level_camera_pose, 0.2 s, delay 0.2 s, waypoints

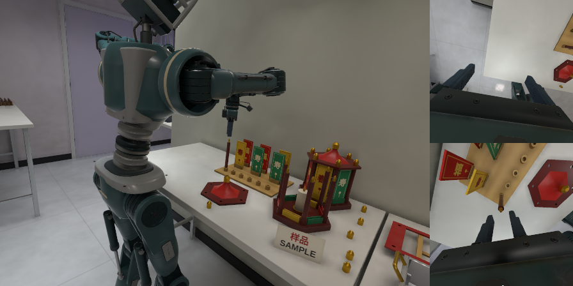R 94 250 1089, 0 100 1, 2 1 -100, 34. L -260 83 1294, 1 100 0, 72 -1 -70, 110. Base. Camera 463, 2 27 96, 100 -9 0
R524562522500600501502501400034 L435521573501600500572499430110 B500500500

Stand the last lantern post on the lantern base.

R524571522500600501502501400034 L435521573500600500572500430110
